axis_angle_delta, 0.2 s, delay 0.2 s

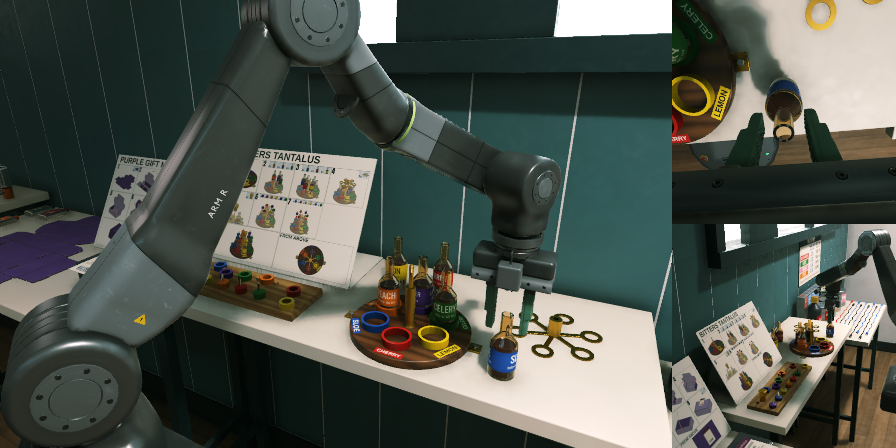R 512 -358 97, 0 0 -100, 0 -100 0, 38. Base. Camera -147 -441 494, 81 47 -35, 49 -87 -2

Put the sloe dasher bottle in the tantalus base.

position: 0.0 -0.1 0.0; gripper: 0.0
base: 0.0 0.0 0.0
